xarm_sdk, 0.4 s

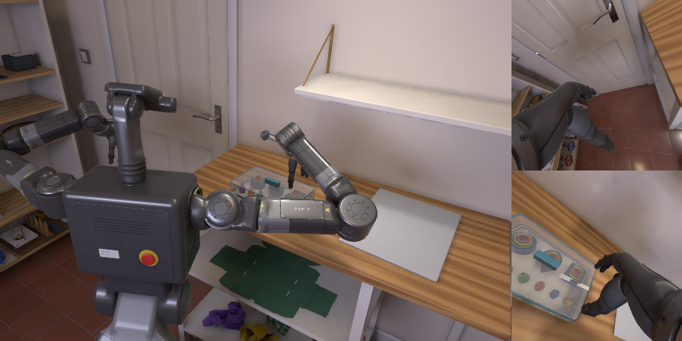R 366 -412 138, 0 0 -100, 87 -48 0, 80, tips 15 -1 125, 23 94 126, 6 94 125, -10 40 66, -22 39 59. L 446 271 136, 0 0 -100, -100 0 0, 96, tips 15 12 123, 21 -106 124, 4 -106 125, -13 -107 122, -28 -104 102. Base. Camera -710 -382 758, 87 9 -49, 12 -99 2
right.set_servo_cartesian([366.1, -412.3, 138.2, 179.7, 0.0, 61.0])
right.set_gripper_position(705)
right.move_thumb(15.1, -0.7, 124.6)
right.move_index(23.3, 93.9, 125.7)
right.move_middle(6.4, 94.0, 125.4)
right.move_ring(-10.0, 40.0, 66.0)
right.move_little(-21.6, 39.4, 59.4)
left.set_servo_cartesian([445.9, 270.5, 136.4, -179.9, 0.0, -90.0])
left.set_gripper_position(850)
left.move_thumb(15.1, 12.0, 123.1)
left.move_index(21.1, -105.7, 124.2)
left.move_middle(4.0, -106.2, 125.3)
left.move_ring(-12.5, -106.9, 121.5)
left.move_little(-28.1, -104.4, 102.2)
base.move(0.0, 0.0, 0.0)

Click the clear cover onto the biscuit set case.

finish()
